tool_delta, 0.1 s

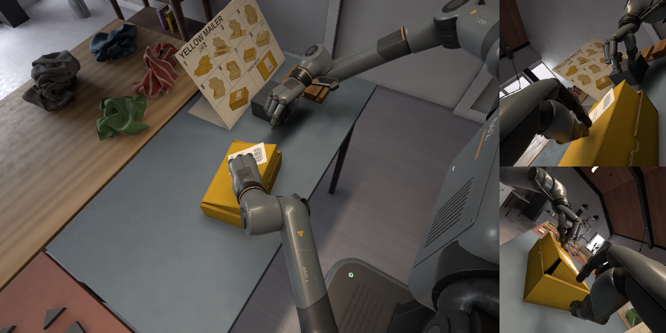R 15 681 599, -41 83 -38, -60 -56 -57, 18, tips 16 23 123, 26 70 125, 6 44 75, -13 40 67. L -71 665 419, -15 88 44, 26 47 -84, 0, tips 11 -41 124, 24 -47 121, 6 -44 67, -13 -41 60. Base. Camera 794, -8 83 55, 100 10 0

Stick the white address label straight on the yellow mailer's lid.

R503512505496499503501t500500500i500500500m500500500r500500500 L500500500t503475488i498522486m500500498r500499498 B500500500
